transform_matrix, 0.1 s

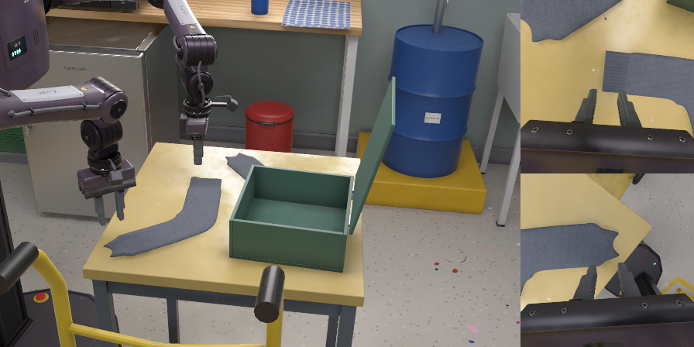R 392 -171 76, 0 0 -100, -71 -70 0, 31. L 493 144 76, 0 0 -100, 22 -98 0, 31. Base. Camera 947 -1240 862, -18 85 -50, 98 22 3
right matrix: 0.701 -0.713 0.001 0.392 -0.713 -0.701 0.001 -0.171 0.000 -0.001 -1.000 0.076; gripper: 0.031
left matrix: 0.976 0.218 -0.002 0.493 0.218 -0.976 0.001 0.144 -0.001 -0.001 -1.000 0.076; gripper: 0.031
base: 0.000 0.000 0.000

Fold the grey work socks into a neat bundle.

right matrix: 0.701 -0.713 0.000 0.400 -0.713 -0.701 0.001 -0.175 0.000 -0.001 -1.000 0.057
left matrix: 0.978 0.210 -0.002 0.502 0.210 -0.978 0.001 0.141 -0.002 -0.002 -1.000 0.057
